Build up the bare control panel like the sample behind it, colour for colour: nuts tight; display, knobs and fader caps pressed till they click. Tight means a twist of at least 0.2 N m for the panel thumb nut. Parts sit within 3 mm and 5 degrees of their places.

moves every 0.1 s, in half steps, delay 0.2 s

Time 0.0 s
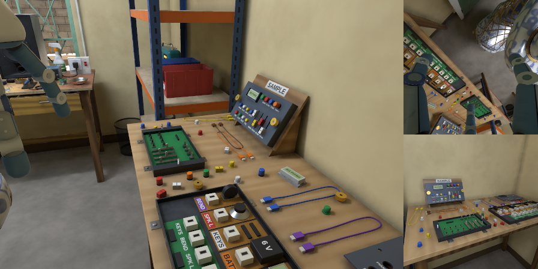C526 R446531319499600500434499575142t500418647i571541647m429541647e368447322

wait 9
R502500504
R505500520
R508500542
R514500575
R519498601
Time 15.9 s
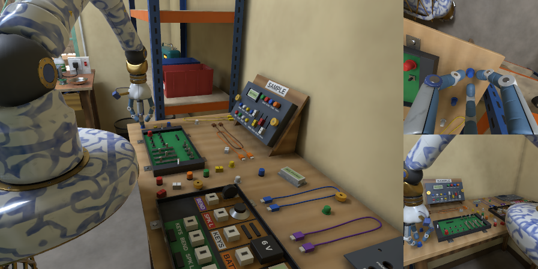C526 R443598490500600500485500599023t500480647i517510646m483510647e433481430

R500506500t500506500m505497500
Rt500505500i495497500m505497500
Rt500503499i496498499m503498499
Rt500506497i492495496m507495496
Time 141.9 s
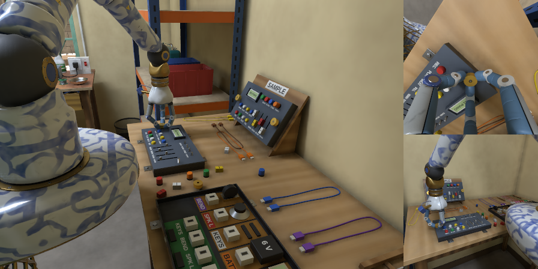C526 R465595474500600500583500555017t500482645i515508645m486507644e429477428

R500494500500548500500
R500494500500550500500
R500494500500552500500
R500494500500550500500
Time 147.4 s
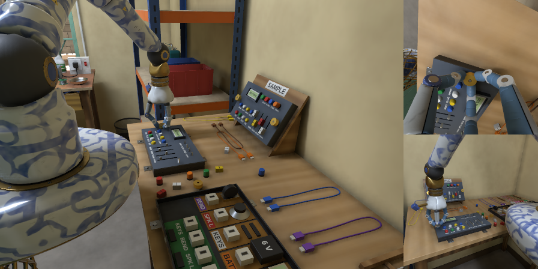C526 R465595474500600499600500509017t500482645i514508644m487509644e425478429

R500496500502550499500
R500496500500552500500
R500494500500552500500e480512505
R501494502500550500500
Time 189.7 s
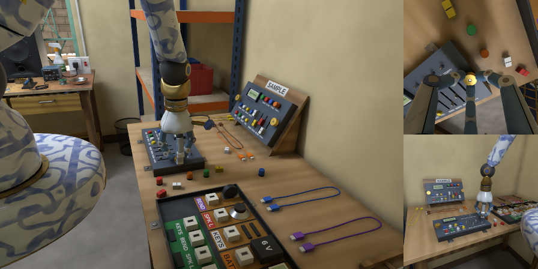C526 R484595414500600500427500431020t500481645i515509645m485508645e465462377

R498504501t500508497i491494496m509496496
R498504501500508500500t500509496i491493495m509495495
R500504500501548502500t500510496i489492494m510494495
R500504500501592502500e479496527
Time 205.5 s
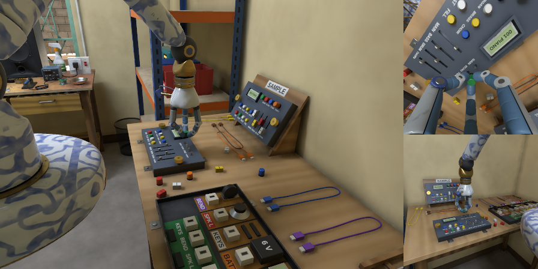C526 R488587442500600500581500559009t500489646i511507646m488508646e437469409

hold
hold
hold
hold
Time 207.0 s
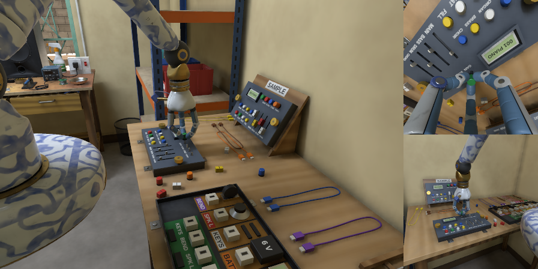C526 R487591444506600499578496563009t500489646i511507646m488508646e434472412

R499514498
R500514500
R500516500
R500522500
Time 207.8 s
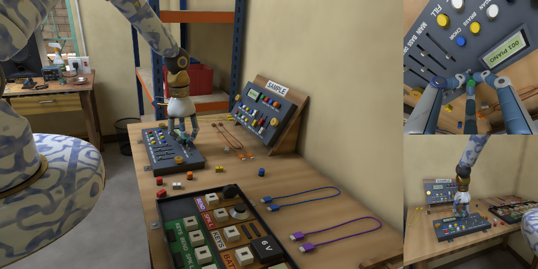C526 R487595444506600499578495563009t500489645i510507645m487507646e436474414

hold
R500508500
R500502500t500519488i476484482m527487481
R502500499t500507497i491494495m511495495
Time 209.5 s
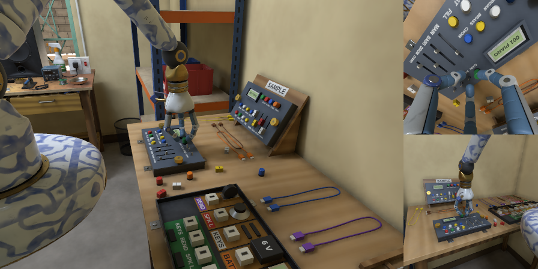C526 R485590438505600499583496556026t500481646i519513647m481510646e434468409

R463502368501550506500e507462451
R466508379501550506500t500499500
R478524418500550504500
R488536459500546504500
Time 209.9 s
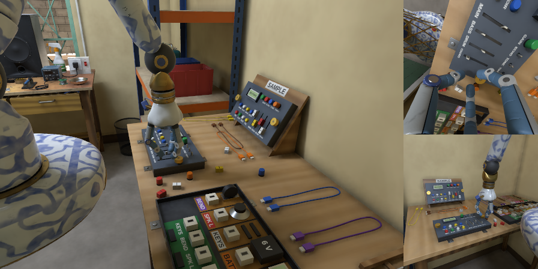C526 R477589410503600500598497521026t500480646i518510647m481510647e434457397

R496528486500528504500
R500510496499510503500
R500500500
hold
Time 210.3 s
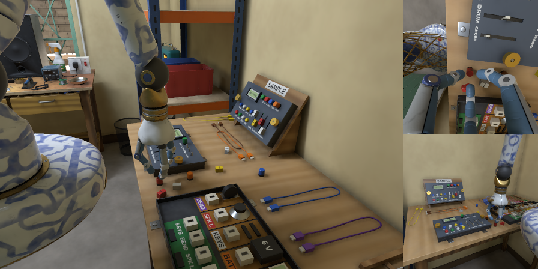C526 R473595398500600501600500490026t500479646i518510647m481510647e441457394

hold
hold
R500512500
R499524498
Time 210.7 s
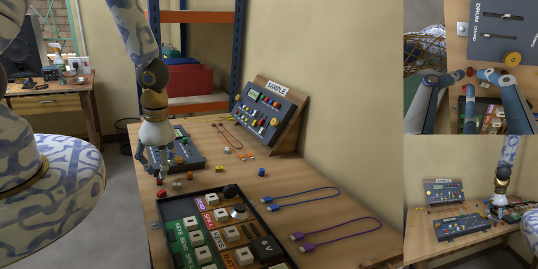C526 R473595398499600500599501490026t500479646i518510647m481510647e440458395

R499530498
R500526500t500502500i497498500m503499500
R500516500t500504500i495497500m505498500
Ri495497500m505498500
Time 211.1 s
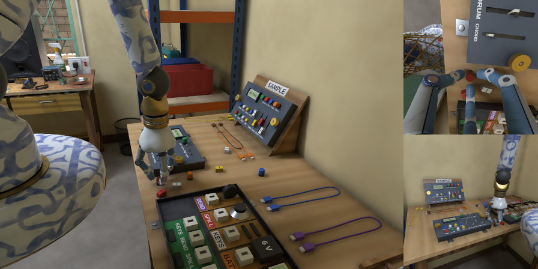C526 R473600398499600500599501490026t500479646i518510647m481510647e444460396

Rt500504501i495497500m505497500
Rt500504500i494497499m505497499
Rt500505500m505497500
Rt500506497i492495496m508496496
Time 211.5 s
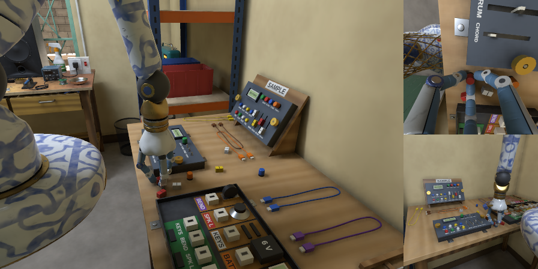C526 R473601398499600500599501490015t500483647i513507647m487508647e447462396

Rt500517491i479488486m521488486
Rt500526483i468481473m531482473
Rt500528481i466480469m533481470
R500496500t500527482m532481471
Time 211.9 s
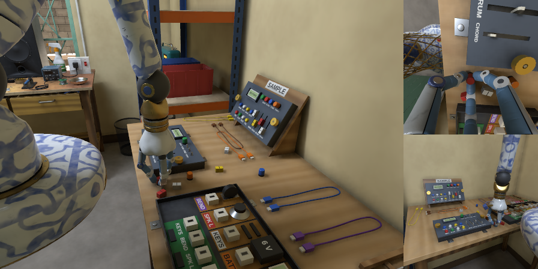C526 R473601398499600500599501490011t500486646i511506647m489507646e447462396

R500476500m531481472
R502454504
R513438529500494500500i467481471
R528434562500488500500
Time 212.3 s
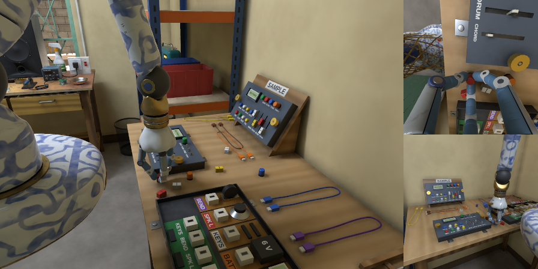C526 R473598398500600500599500490010t500486646i511506646m490507646e445460396

R540458594500484500500
R548486617500482500500e486540557
R551498624500482500500
R547500615499482498500
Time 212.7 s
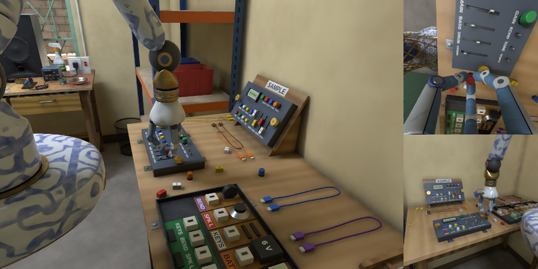C526 R480587414499600501600501499010t500486646i511506646m489507646e434458398

R537500588502482499500
R525502561502484499500
R514502531
R504500509502496499500
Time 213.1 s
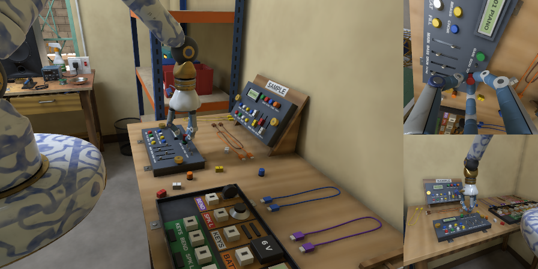C526 R489587435499600500599501512010t500486646i511506646m489507646e435469409

hold
hold
R496510500504500498500
R494518501507500497500
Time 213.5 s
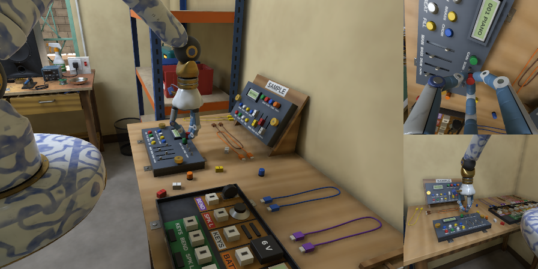C526 R490587438500600500599500515010t500486646i511506646m489507646e436470411

R496518500
R499518498
R499518498
R500516500
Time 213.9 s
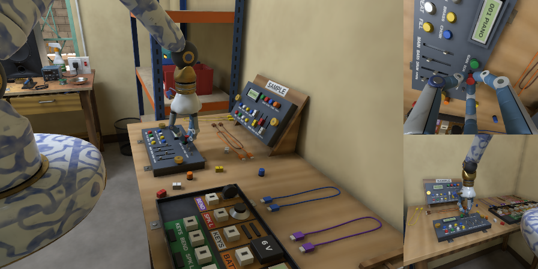C526 R490590438501600503599498515010t500486646i511506646m489507646e437470410

R500516500
R500514500
R500514500
R500516500
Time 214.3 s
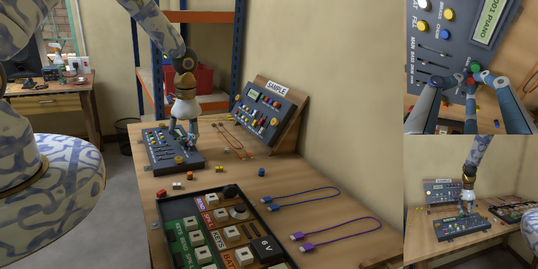C526 R490594438501600503599498515010t500486646i511506646m489507646e438472411

R500520500
R500526500
hold
hold
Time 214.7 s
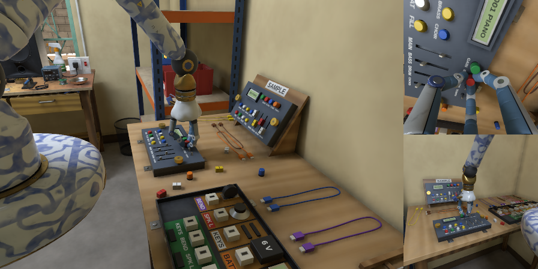C526 R490596438501600503599498515008t500487645i509507645m490507645e439473412

R500522500t500530479i465478465m534478466
R500524500t500536471i459475452m540475453
R500524500t500536470i459474450m540474451
hold
Ri459473450m540473452
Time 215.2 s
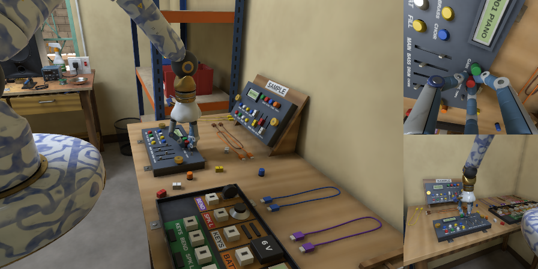C526 R489596438501600504599498515008t500488644i509508645m492509644e439474412

hold
hold
R500526500
R500530500
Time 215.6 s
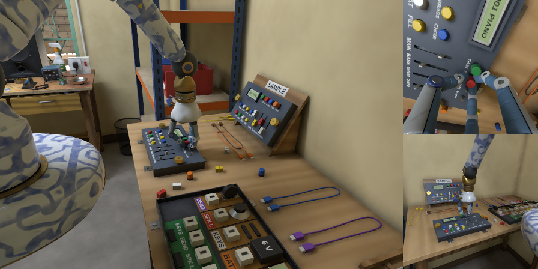C526 R489596438501600504599498515008t500488644i508508645m492509644e439474412

hold
hold
R500534500
R500536500
hold
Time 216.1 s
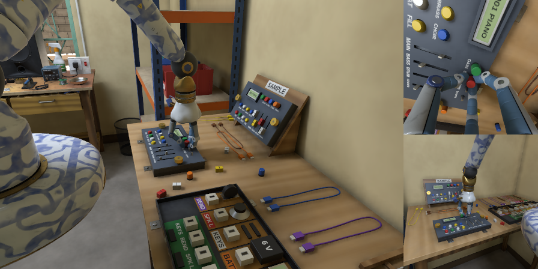C526 R489596438502600504599498515008t500488643i509508644m492509644e439474412

hold
R500540500
R500542500
R500544500
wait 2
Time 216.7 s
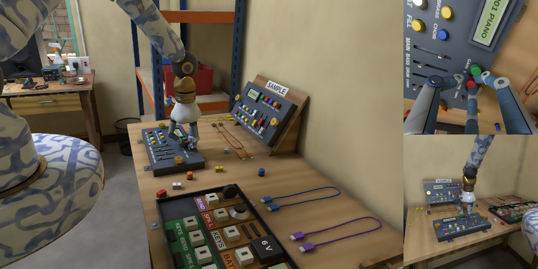C526 R489596438502600504599498515008t500488643i509508644m492509643e440474412

R500522500t500533477i461475458m537474460
R500504500t500525485i469480473m529479474
R499500498t500509495i488492493m512492493
Rt500500499i499500500m501500500
Rt500500499i500501500m500501500
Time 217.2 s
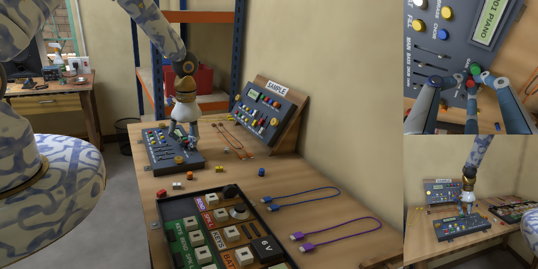C526 R490596438501600503599498515008t500486644i509507645m492508644e439474412

R500500500i499500499
R500490500
R500476500m502499499
R502468499496500502500i497499498m502499498e482492499
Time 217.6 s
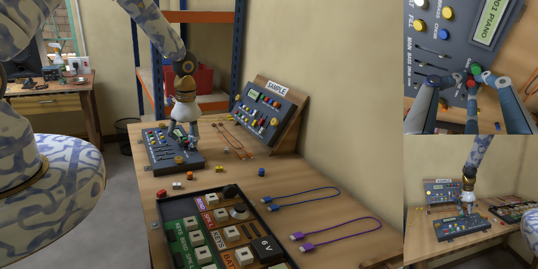C526 R489595438501600503599498515013t500485644i511509646m490510645e439473412

R502468499493500503500t500499501i496496498m502494499
R501480502t500509496i484488489m514487490
R503490501t500520489i473482479m526482480
Rt500525484i471483475m529483475
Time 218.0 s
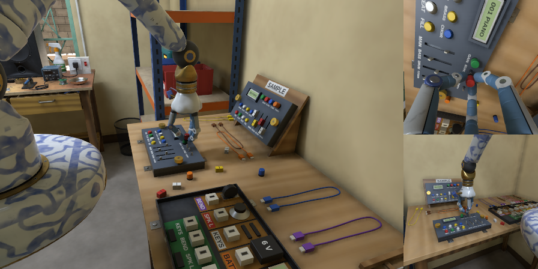C526 R490589438500600500599500515012t500484644i510508645m490508645e436471411

Ri473484477m527484477
Ri474484478
hold
R499502498i474483478
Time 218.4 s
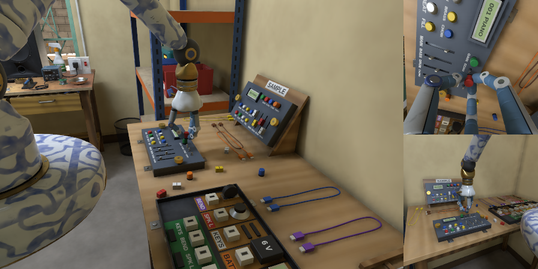C526 R490588438500600500599500515008t500484644i508506644m493507644e436471411

R500510500496500502500
R501520502493500503500
R501524502
R500522500m525482478
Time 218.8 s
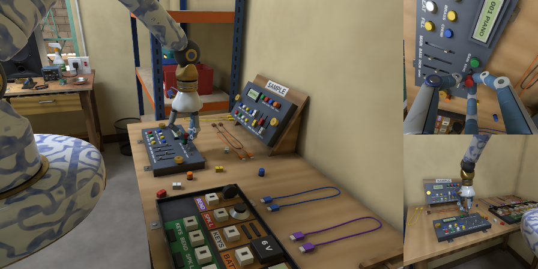C526 R490590438499600498599501515008t500484644i508506644m493507644e436472412

R500518500
R500516500
R502514499
R500510500t500519489i480486485m519486485
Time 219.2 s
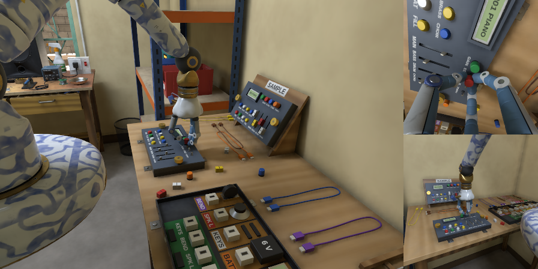C526 R490594438498600497599502515008t500485644i508506644m493507644e437476414

R500504500t500507497i493495496m507495496
Rt500499500i500501500m499500500
Rt500499500i501501500m499500500
R500502500t500498500m499501500
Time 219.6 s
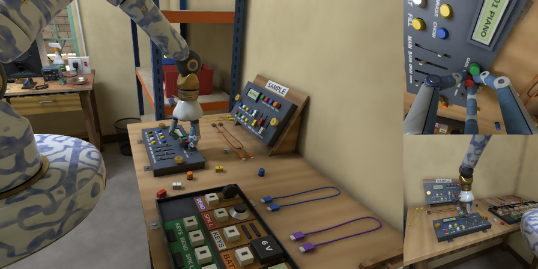C526 R490596438498600497599502515010t500484644i509507645m492508644e438477415

Ri501501500
Rt500499500
Ri501501500m500500499
Ri501501500
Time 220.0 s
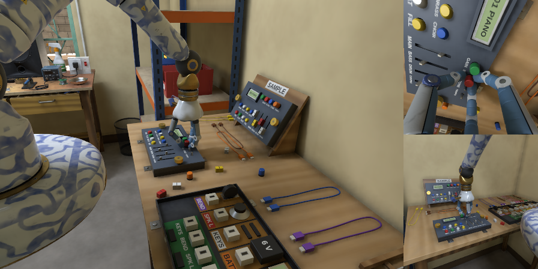C526 R490596438498600497599502515014t500481644i511508644m490509644e438477414

hold
Ri501501500
hold
Rt500500499i501500500
R500498500
R500488500t500501500i501500501
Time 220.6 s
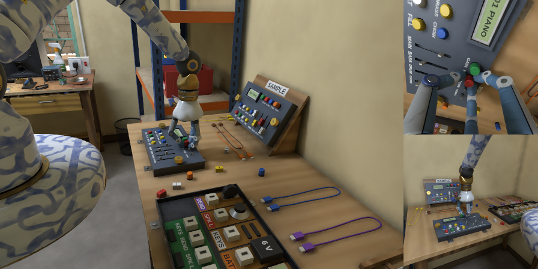C526 R490596438498600497599502515015t500481644i511508644m490509644e438477414

R500476500t500502500
R499468498504500498500t500503500i499500500
R498468496505502498500t500502500i499500500
R498476496504502498500
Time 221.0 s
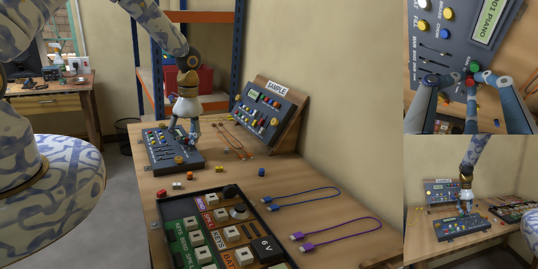C526 R490593438498600497599502515015t500482644i512508645m490509644e437475414

R500488500502500499500t500501500
hold
hold
Rt500495502i502499502m494500503
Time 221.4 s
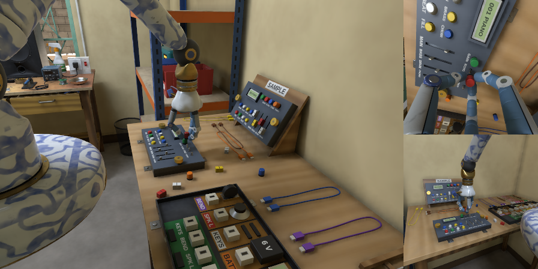C526 R490588438500600500599500515014t500483644i512509645m490509644e436471411

Ri500498502
Ri499498501
Ri496497501
Ri496497500
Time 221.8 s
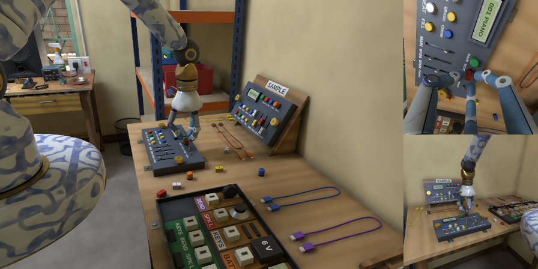C526 R490588438500600500599500515019t500479646i513508647m485509646e436471411

Ri495497500
Ri495497500
Ri495497500
Rt500506498i492496495m508495496
